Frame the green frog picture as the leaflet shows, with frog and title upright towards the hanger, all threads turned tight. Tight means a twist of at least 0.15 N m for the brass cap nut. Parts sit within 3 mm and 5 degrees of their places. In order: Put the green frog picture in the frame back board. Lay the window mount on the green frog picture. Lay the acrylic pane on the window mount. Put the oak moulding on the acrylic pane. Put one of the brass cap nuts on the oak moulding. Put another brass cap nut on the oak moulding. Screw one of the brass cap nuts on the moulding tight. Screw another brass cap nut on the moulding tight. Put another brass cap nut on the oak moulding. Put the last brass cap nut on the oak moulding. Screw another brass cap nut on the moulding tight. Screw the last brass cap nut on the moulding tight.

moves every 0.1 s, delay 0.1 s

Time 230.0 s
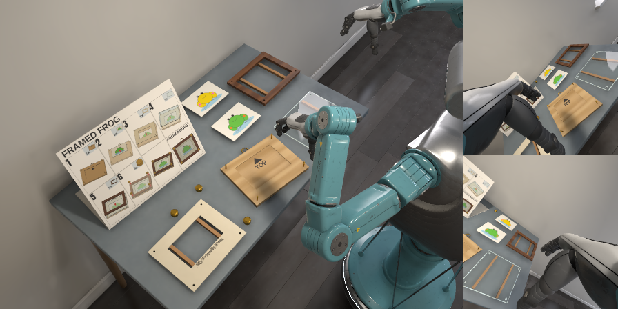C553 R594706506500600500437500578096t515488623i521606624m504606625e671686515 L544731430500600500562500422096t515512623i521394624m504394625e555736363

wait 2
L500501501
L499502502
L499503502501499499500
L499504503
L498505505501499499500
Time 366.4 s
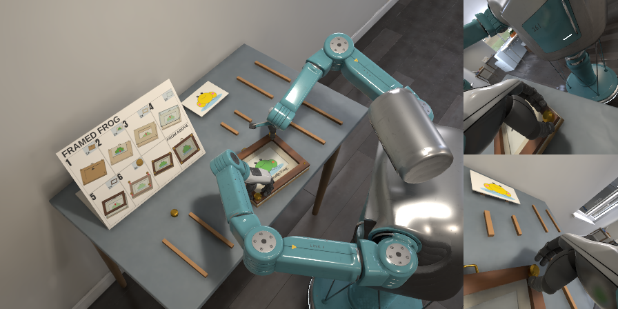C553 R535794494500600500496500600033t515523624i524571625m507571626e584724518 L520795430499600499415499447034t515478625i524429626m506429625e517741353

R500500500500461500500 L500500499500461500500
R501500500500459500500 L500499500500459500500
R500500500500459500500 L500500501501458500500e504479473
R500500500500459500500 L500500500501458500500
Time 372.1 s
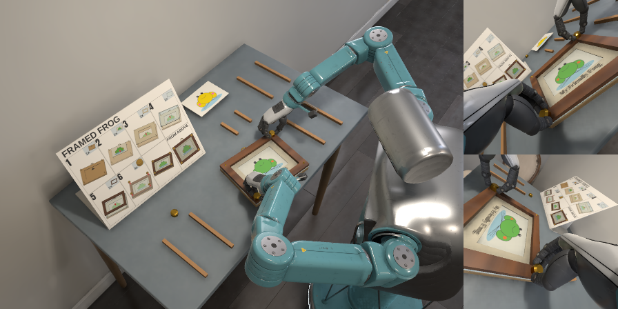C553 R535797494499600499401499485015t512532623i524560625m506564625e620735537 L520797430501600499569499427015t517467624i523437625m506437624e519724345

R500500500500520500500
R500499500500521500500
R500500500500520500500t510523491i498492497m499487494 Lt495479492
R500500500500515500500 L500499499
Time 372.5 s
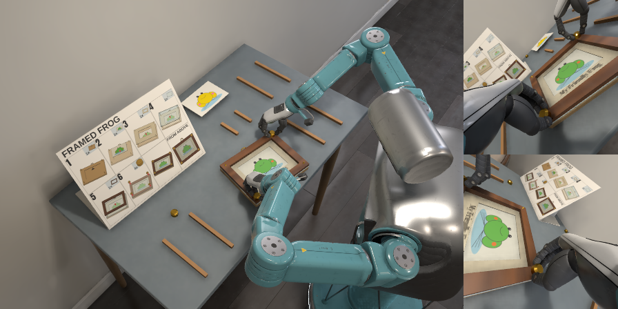C553 R535797494499600500401499515015t511533623i524560625m506564625e616735536 L520797430501600499569499427015t517467624i524437625m506436624e519724345

R501499500500510499500e493494498
R501499500500508499500
R500500500500499500500t511522491 L500500500
hold
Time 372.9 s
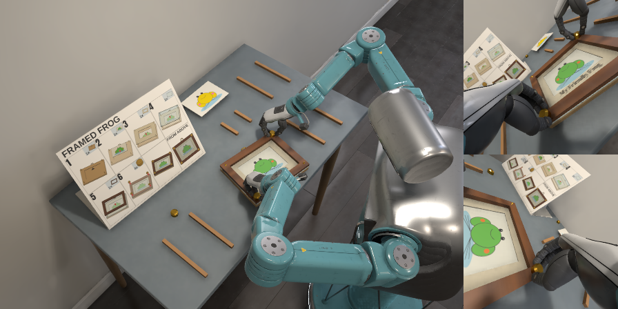C553 R535797494499600500403499526014t512533623i524561625m506564625e614734535 L520797430501600499569499427016t516467624i524437625m506436624e519724345

hold
hold
hold
R499499500500494500500t508517494i498493497m500490496 L500499500500493500500t497484495i499509497m500508497
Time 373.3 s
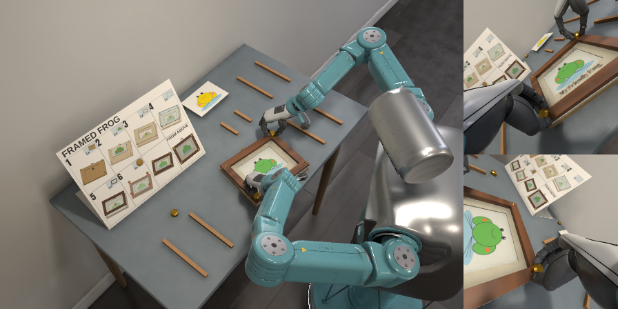C553 R535797494499600500403499524015t513533623i524561625m505564625e614734536 L520797430501600499569499427016t515467624i523438625m506436624e519724345

R499499500500487500500t503506499i499498499m500497499 L500499499500487500500t499495498i500503499m500503499
R500499500500485501500t499500500i500501500m500501500 L500499500500486500500t501500500i500499500m500499500
R500498499500487501500t498499500i500501500m500502500 L500499499500487500500t501501500i500498500
R500498499500492500500t498499499i500501500m500502500 L500498499500492500500t501501500i499498500m500499500
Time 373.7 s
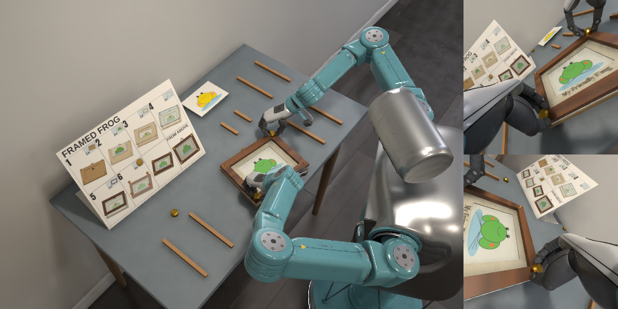C553 R535797494499600500400499506018t515531624i525563625m505565625e618735536 L520797430501600499580499440019t514469624i524437625m506434625e519724349

R500497500t499499499i500502500m500502500 L500496500500497500500t501502500i499498500m500499500
R499495501t500495500i500506500m500505500 L499495500t501507500i500495500m500495500
R498494502501501499500t501492500i500507500m501506500 L498494500501500501500t500507500i500494500m500493500
R499497501501506499500t501493501m501503500 L498496500501502501500m500496500
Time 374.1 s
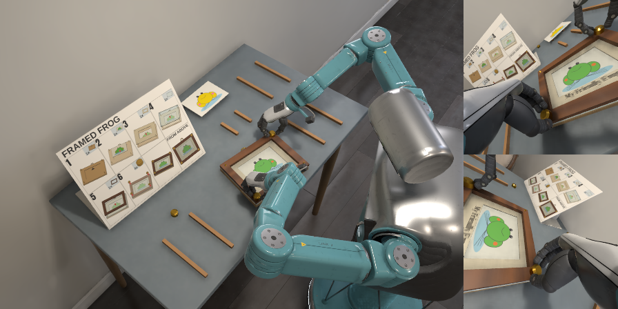C553 R535795494499600500400499502029t514526623i525568625m506571625e618734536 L519795430500600500583500445030t516475624i524431625m507429625e519724349

R500499500500512500500t501497501i499503501 L500499500500504500500i500498500m500500501
R500500500500515500500 L500500500500505500500m500501500
R500501500500514500500 L500501499500504500500m500501500
R500503499500508500500t501500500 L500503499
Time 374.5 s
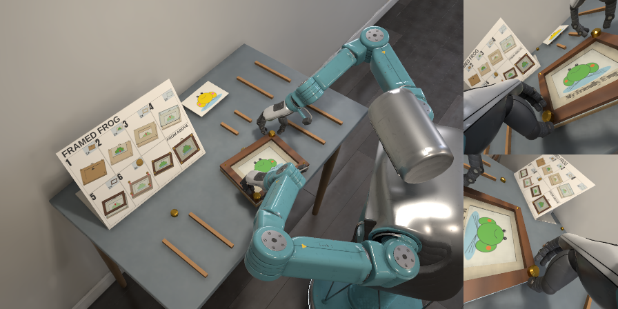C553 R535794494499600500402499519034t514522624i524571626m506571625e615734536 L519794430500600500580500440034t515477624i524429625m506428625e519724347

R500505500 L500505500500501500500
R500505500 L500505501
R500503500t500503500i500496500m500498500 L500504500t500498500i500502500m500503500e501498504
R500502500t500509500i500490500m500492500 Lt500493500i500508500m500508500e501496502
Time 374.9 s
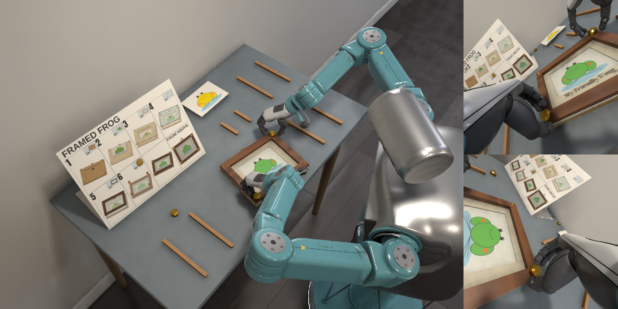C553 R535796494499600500403499524034t515522624i524571626m506571625e614735536 L519796430500600500579500439033t515477624i524429625m506429625e519724347

Rt500512500i500488499m500488500 Lt500489500i500511500m500512500
Ri500493499m500490500 Lt500490500i500510500m500505500
Rt500499500i500499500m500495500 Lt500500501i500501500m500500499
Rt501511496i499494498m500496497 Lt501491497i499504498m499506497
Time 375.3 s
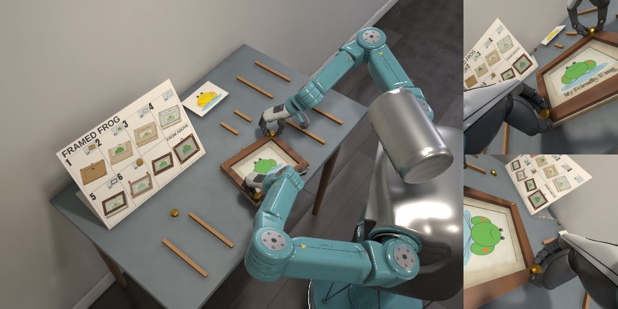C553 R534796494499600500403499524019t515529625i524563626m506562626e614735536 L519796430500600500579500439019t515471625i524437626m507436626e519724348

Rt502522492i498488496m499491495 Lt502480492i498510496m499511495
Rt502523492
Ri498488496m500491496 Lt502480493i498511497m500511496
Rt503522492m500490496 Lt502480493m500512496
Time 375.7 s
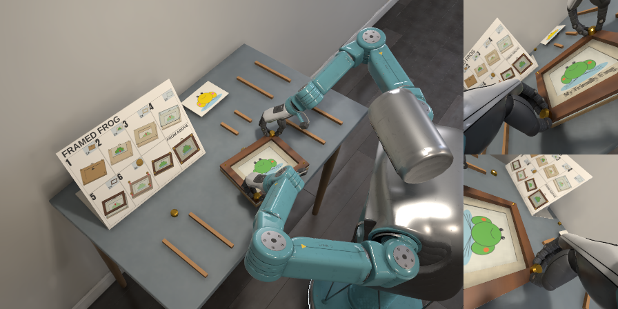C553 R535797494500600500403499523016t515531624i525561625m506561625e614735536 L519797430500600500579500439016t515469624i524438625m506438625e519724347

Rt503523492 Lt502479493i498512496
Ri497488496 Lt502478492
Rt503524491m499489495 Lt502477492
R500499500500503500500t503525491i497487496 L500499500500502500500t502476491i498512496m499512495
R500499500500515500500t504527490i497486495m500488495 L500499500500514500500
R500499500500527500500t504529488i497485494m500487494 L500499500500527500500t502475491m499513495
R500499500500533500500t506529488e471494489 L500500499500533500500t502475490i498513495
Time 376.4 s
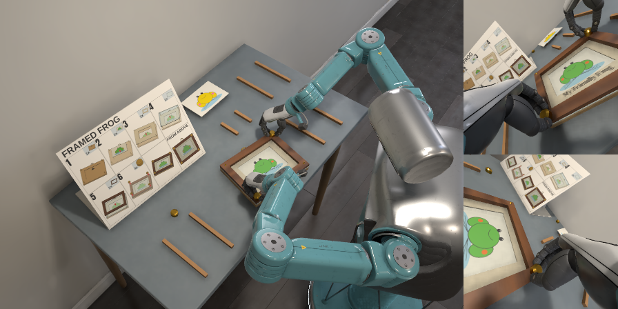C553 R535797494499600500407500538015t513531624i524561625m506562625e609735534 L519797430500600500570500428015t517469624i524438625m506439625e519724343

R500499500500532500500 L501500500500532500500t500472488i498515494m500513494
R500499501501520500500t511528489i498487495 L501499500500520500500t497472488
Rt513525491i498490496m499487494 Li497517494
Rt515525491 Lt495473489m500511495
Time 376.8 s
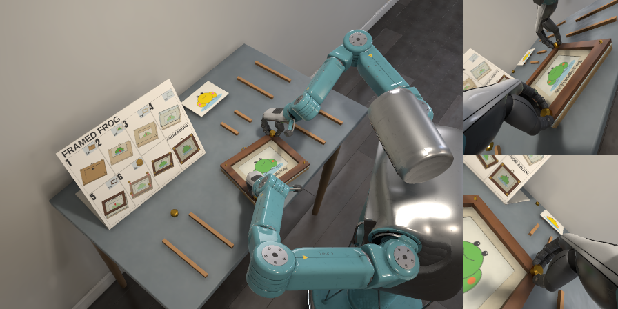C553 R535797494499600501426499568014t507531623i524558625m507563625e601733531 L519797430500600500540500408014t521468624i525436625m505441625e519724339

Ri497491497
R500499500500500500500t511519495i498493498m499490496 Lt496479492i498514495m500508496
R500499500500494500500t503507499i499497499m500496499 L500499500500494500500t498493498i500505499m500503499
R500499500500488500500t495500500i501500500m500501500 L500499500500487500500t500501500i500499500m500499500
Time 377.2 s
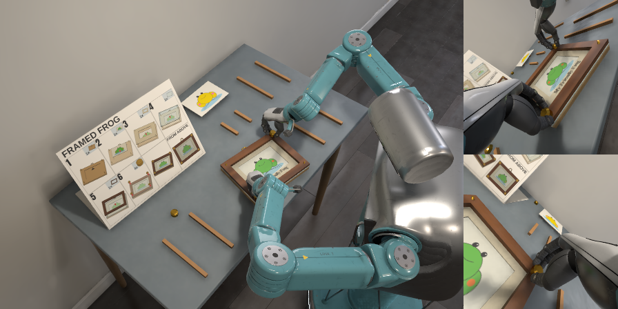C553 R535797494500600501426499567015t513531624i524559625m506563626e602734531 L519796430500600500541500409015t520468624i524436626m505441625e519724339

R500499500500486500500t495499499i501501500 L500499500500485500500t500501500i500499500
R500499500500487500500t496499499i500502500m500502500 L500499500500487500500t501501500i500498500m500498500e500496508
R501498501500491500500t497499499i500503500m500502500 L500498500500492500500t501501500i500498500
R501497501t500496500i500507500m500505500 L501497500t500505500i500495500m500493500
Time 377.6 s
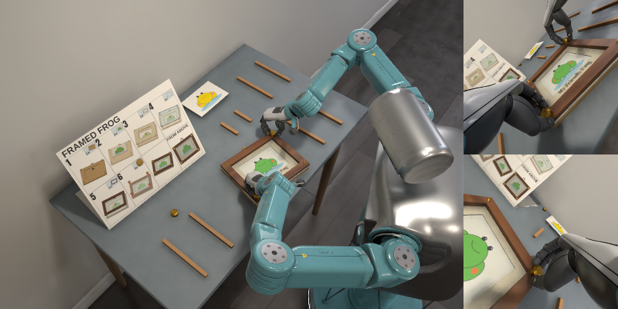C553 R534796494499600501414499551021t509527624i525561625m506565626e607734533 L519796430500600500558500419020t520471624i524434626m505438625e519723342

R501496501499499499500t504493500i500509500m500507499 L501496501t497508500i500494500m501491500
R501496501499502499500t505495500i499508500m500505499 L502496501499502499500t496506500i500496500
R501497501499509499500t505498500 L502497501499511500500t496502500
R501499501500516500500 L501499500500521500500t497500500
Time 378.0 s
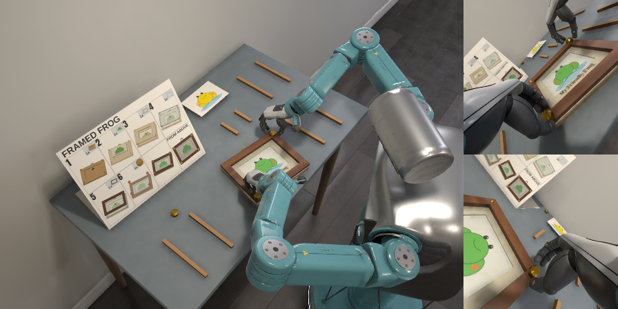C553 R535794495500600500415500552034t512522624i524570625m506571625e607733533 L520794430500600500556499417034t518478624i524428626m506429625e520722341

R500500500500523500500e479496491 L500501499500528499500
R500500500500527500500 L499500500500532499500
R500500500501525500500 L499499500500531500500
R500500499501521500500 L500499501501527500500
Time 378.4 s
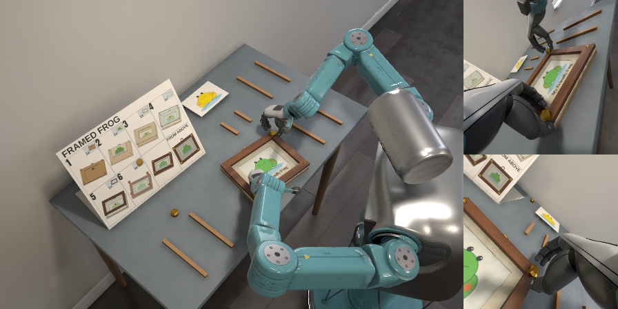C553 R535794495500600499441500581035t514522624i524571625m506572625e598732529 L520794430500600499512499401034t515478624i524428626m506429625e520723338

R500502499500513500500 L501502500501517500500i500501500
R500505500500505499500 L500505500500507500500
R500505501 L500505500
R500504500t501502500i500499500m500499500e499498499 L500504500t500499500i500503500m500502500
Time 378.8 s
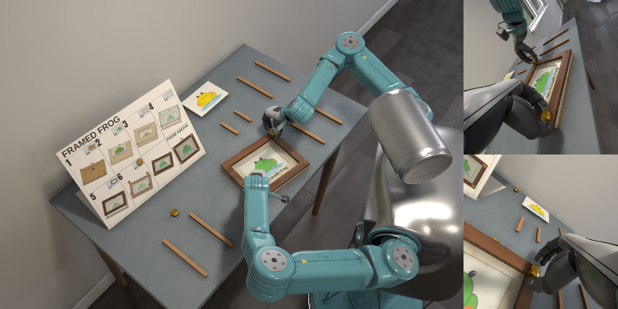C553 R535795495500600499452501587035t514522624i524571625m506572625e594733527 L520795430501600500497500400034t515478624i524429626m506429625e519726337

Rt501507500i500493500m500494500 L500503499t500493500i500509500m500507500
R500501500t501512500i500489500m500489500 Lt500488500i500512500m500512500
R500501500t500511500i500489500m500489500 Lt500489500i500507499m501508500
Rt500504499i500499499m500499499 Lt500496500m500500499
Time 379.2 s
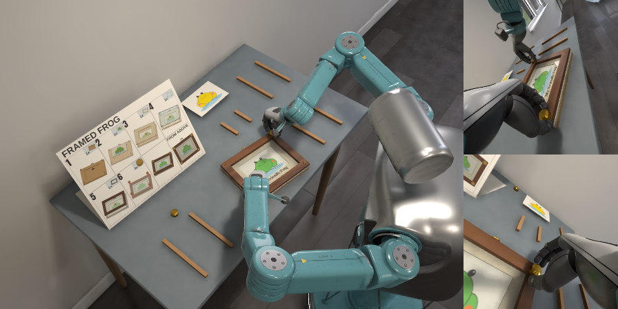C553 R535796495501600500451501587020t515529624i524563626m506564625e594733527 L520796430500600500497500400018t516470625i524438626m506436626e519727338

Rt501515495i499495497m500497497 L500500500t500493497i499507498m500505497
Rt503525490i498490496m499492495 Lt501482493i498512496m499511495
Rt503527489i498487496m499489495 Lt502476490i497516495m499515494
Rt503528488i497485495m499488495 Lt501480493i497512496m500511496
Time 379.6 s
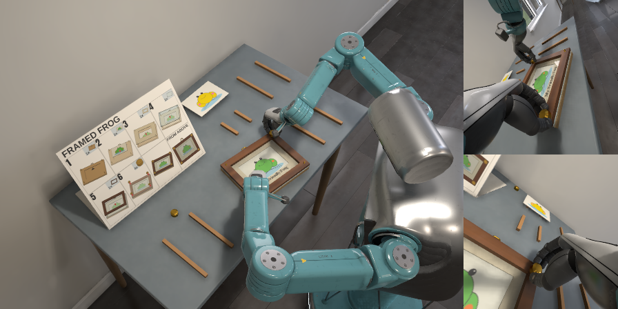C553 R535797495501600499451501587016t515532624i524563625m506563624e594733527 L520797430501600500497500400016t516469624i525439625m506437625e519727338

Rt503527489m500488495 Lt501479493i497512496m500511496
Lt502476491i497514495m500513495
Lt502473489i497515494m499514493
Lt502472488i497516494m499515493
R500499501500501500500 L499499499500501500500m499514493
R500499501500512500500 L499499499499511501500
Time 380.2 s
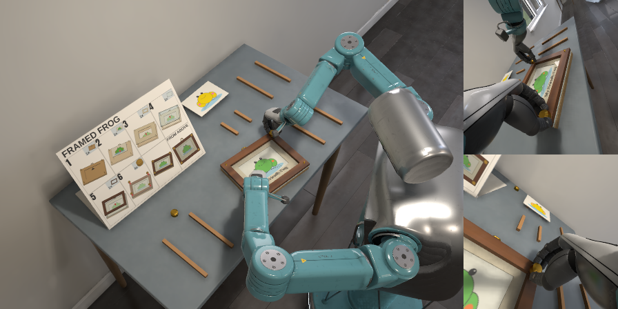C553 R535797495500600499453501588016t515532624i524563625m506562624e594733527 L520797430500600500494500400015t516468624i523439626m506437625e519727338

R500499501500525500500 L500499500499525501500
R500499501500532500500e478492483 L500499500500533500500t501474489i498516494
R500499501500533500500e478482480 L501499499500534499500
R501499501501523500500 L501499499500523500500t496477491i498515495m500512495
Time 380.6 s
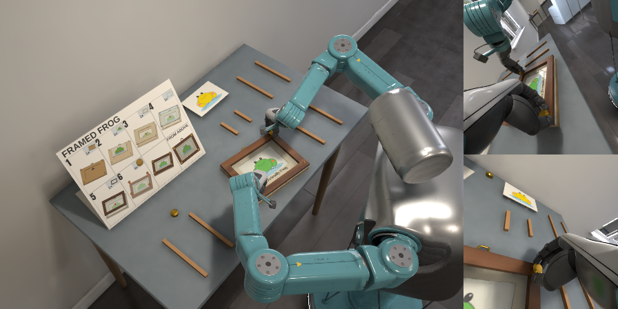C553 R535797495500600499495501600014t508532623i523560624m506563624e586730521 L519797430500600500452500412013t522467623i524439626m505438625e517736341

R501498501501510500500t511528489i498488496e494495494 L501499500500510500500t494478491
R501498501500503500500 Lt493477490i497515494m501512494
Rt514528489m499487495 Lt493478491
R500499500500500500500t512524491i498491496m499488495 Lt494481493i497512496m501511495
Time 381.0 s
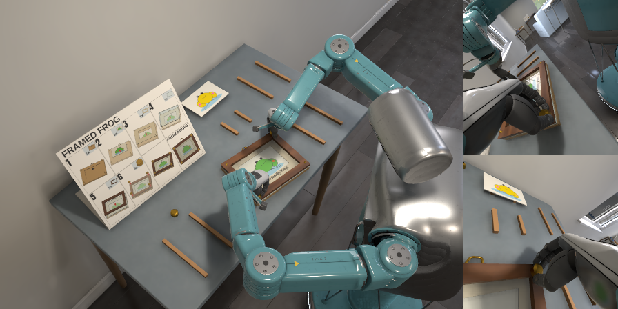C553 R535797495500600499500501600014t508532623i524560624m506563624e584729519 L519797430500600500448500414012t522467623i525440625m505438625e517738342

R500499500500495500500t505510497i499496498m500495498 L501499499500495500500t497492498i499505499m500504499
R500498500500488500500t499500500i500501500m501500500 L501499499500488500500t500501500i500499500m499500500
R500498500500486500500t500499500m500501500 L500499500499485500500i500499500m500499500e502487494
R500498500500487500500t499499500i500501500m500502500 L500499500499486500500t501501500i500498500m500499500
